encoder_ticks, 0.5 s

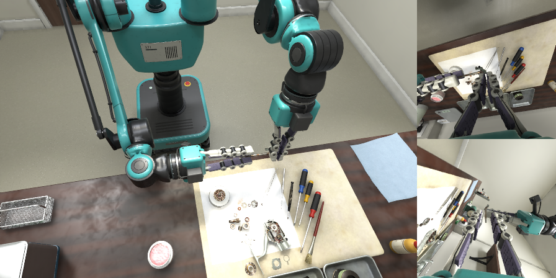R joints -8 79 123 89 82 -17, 748 184 932, 0 100 -1, -30 1 95, 24. L joints 8 45 108 5 74 -11, 760 261 949, 28 -4 -96, 5 100 -3, 3. Torso joints 101. Camera 960 29 1436, -48 13 -87, 18 98 4
1952,2946,3443,3064,2977,1850,24,2140,2558,3276,2101,2889,1918,3,101

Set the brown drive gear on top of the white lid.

1951,2945,3443,3063,2977,1851,0,2140,2558,3276,2102,2889,1917,3,101
